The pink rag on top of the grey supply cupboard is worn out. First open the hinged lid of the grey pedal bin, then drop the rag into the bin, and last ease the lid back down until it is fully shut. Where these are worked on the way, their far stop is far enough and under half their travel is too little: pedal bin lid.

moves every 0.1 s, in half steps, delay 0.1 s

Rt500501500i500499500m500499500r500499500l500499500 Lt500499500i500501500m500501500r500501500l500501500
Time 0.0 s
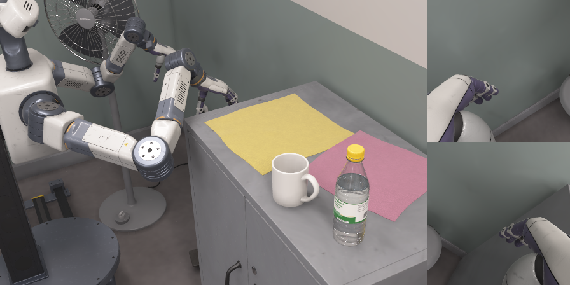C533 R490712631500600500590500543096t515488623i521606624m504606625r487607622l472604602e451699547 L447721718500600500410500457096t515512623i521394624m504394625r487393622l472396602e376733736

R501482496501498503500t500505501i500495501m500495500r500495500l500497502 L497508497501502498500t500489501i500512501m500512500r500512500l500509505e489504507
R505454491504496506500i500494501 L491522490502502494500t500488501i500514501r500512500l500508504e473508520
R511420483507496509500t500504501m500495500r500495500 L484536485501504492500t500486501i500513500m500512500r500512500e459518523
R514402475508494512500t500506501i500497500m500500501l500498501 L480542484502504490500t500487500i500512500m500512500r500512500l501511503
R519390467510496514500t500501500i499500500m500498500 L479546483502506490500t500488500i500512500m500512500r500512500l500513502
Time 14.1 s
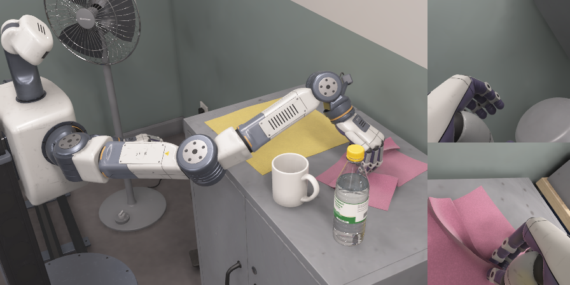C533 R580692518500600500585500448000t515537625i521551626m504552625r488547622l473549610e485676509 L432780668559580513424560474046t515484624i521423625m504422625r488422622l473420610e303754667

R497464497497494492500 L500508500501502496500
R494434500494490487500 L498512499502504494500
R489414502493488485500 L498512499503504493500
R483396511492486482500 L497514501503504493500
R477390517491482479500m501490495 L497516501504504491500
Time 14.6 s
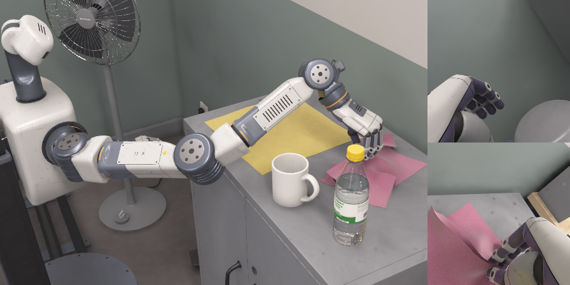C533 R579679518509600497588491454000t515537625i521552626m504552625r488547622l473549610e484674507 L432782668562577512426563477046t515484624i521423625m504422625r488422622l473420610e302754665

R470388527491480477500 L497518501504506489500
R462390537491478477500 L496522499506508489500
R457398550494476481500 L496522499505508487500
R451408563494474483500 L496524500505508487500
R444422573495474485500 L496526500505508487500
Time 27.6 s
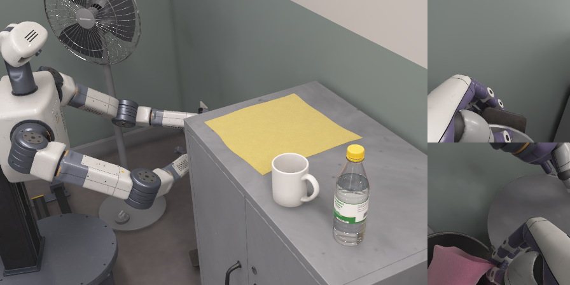C533 R491811679522596520568470567000t515538625i521552626m505552626r488547622l473549610e432748580 L525771691563526427426551455015t516468624i521439625m504439625r487439621l473438609e398762723

R512552502503498499500
R507532498
hold
R503500499
hold
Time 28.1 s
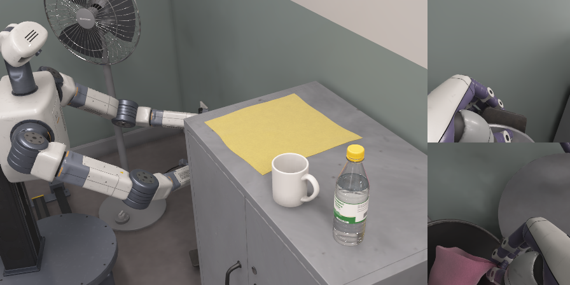C533 R493822680522595522566469568000t515538625i521552626m505552626r488547622l473549610e430752586 L525771691563526427426551455015t516468624i521439625m504439625r487439621l473438610e397762723

hold
hold
hold
hold
hold
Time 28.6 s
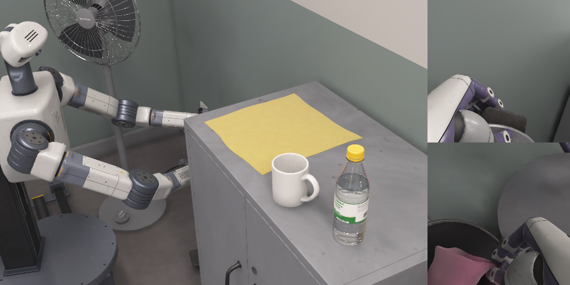C533 R494822680522595522566469568000t515538625i521552626m505552626r488547622l473549610e429753586 L525771691563526427426551455015t516468624i521439625m504439625r487439621l473438610e397762723

Rt503525489i499487495m499496497r499505501l498505501
Rt500501498i500508500m499511500r498521502l496516502
Rt500478500i501528501m499523500r499531502l498529501
Rt500469500i500526499m500526500r501527499l501529499
Ri500523499r502514498l502518498
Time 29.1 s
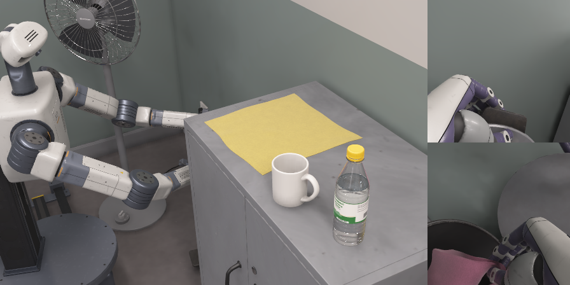C533 R494822680522595522566469568012t515535624i521562627m504563626r486567624l469565612e429753586 L525771691563526427426551455015t516468624i521439625m504439625r487439621l473438610e397762723

Rt500488500m500511500r501508498l502510498
Rr500505499
hold
Rl501501500
hold
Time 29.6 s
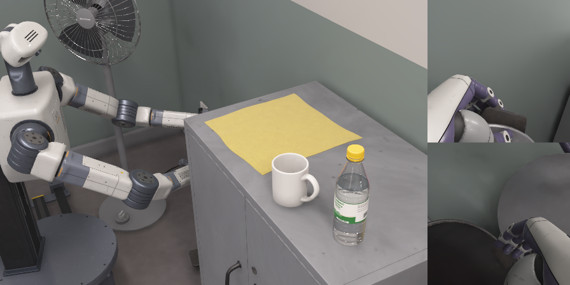C533 R494822680522595522566469568060t515509625i521584626m504584626r487584622l472586609e430752586 L525771691563526427426551455015t516468624i521439625m504439625r487439621l473438610e397762723

hold
hold
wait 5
R483488494501498503500 L487502495504502495500
R463476484503494503500 L471502491507504492500e474522501
R443460470504492506500 L454504487511506487500e459532506
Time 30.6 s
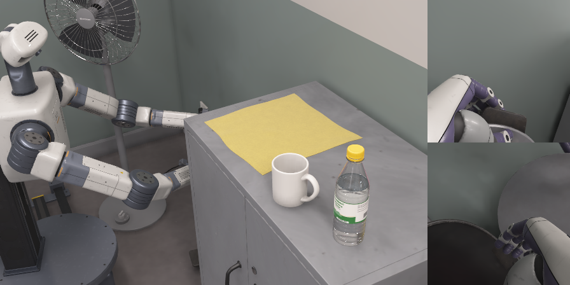C533 R493821679521595522566469568060t515509625i521584626m504584626r487585622l473587609e430752585 L525771691563526427427552456015t516468624i521439625m504439625r487439621l473438610e397763723

R430452459506492507500 L444504485513508483500
R421446449505490508500 L432510483516508480500i500500501
R416442440505490508500 L422514479519508479500
R417440430504490506500 L412522477521508478500
R423440426503492503500 L406528477524508475500
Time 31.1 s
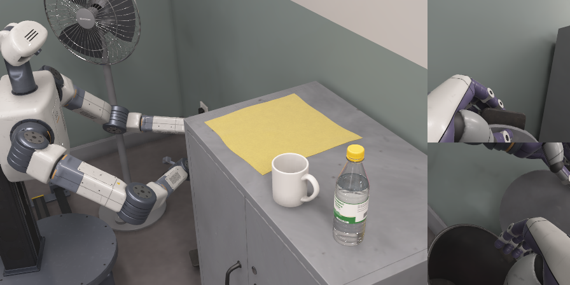C533 R476810669515595527563469571060t515509625i521584626m504584626r487585622l473587609e430749563 L511772687562527427432566467015t516468624i521439626m504439625r487439622l473438610e385771725

R435442424 L402538476527506474500
R448446429500494500500 L402544476528504472500
R463456439499496497500 L406554477528504472500
R477466453 L410562477525502473500
R488480474 L414572478525500473500t500502500i500497500m500497500r500496500l500494500
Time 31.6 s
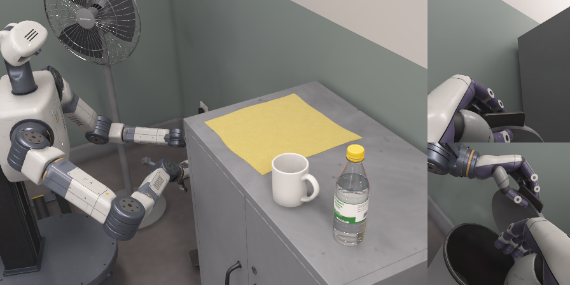C533 R462797652514595529560468574060t515509625i521584626m504584626r487585622l473587609e425742540 L489781681565530431447583486015t515468624i521439626m504439625r487439622l473439609e366782725

L419576478525498473500
R501500498 L425582478525496473500
L431588480524496475500
L438592483522494476500
L447594486522494476500
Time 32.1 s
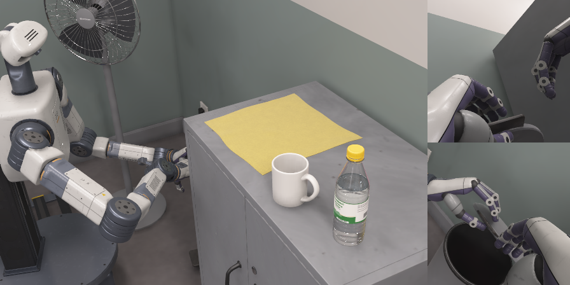C533 R461794649514595529559469574060t515509625i521584626m504584626r487585622l473587609e424740537 L470800676573530439466594504020t515471624i521436626m504436625r487435622l473433609e351789715

L460590487519492479500
L471584491516492480500
L479576492513494483500t499500500
L487568495512494485500
L493556495509496488500
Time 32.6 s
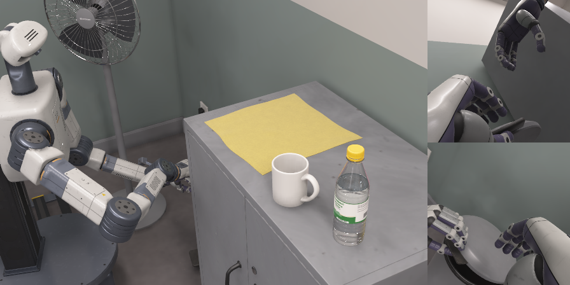C533 R461794649514595529559469574060t515509625i521584626m504584626r487585622l473587609e424740537 L461821674582525448481597517021t515471624i521436626m504436625r487435622l473433609e350792705

L497546497507496492500t500499500
L500534500505496493500t500498500
L500526500504498495500
L500514500
hold
